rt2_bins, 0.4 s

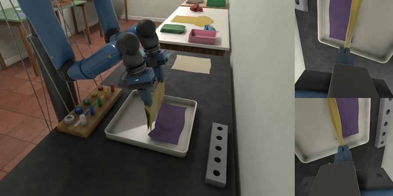R 533 -259 165, 31 0 -95, 95 1 31, 2. L 533 -75 165, 31 0 -95, -95 0 -31, 3. Base. Camera 710 -812 594, -25 78 -58, 95 31 0

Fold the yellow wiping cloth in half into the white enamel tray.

0 124 129 110 130 129 126 255 124 128 110 128 127 128 239 128 128 128
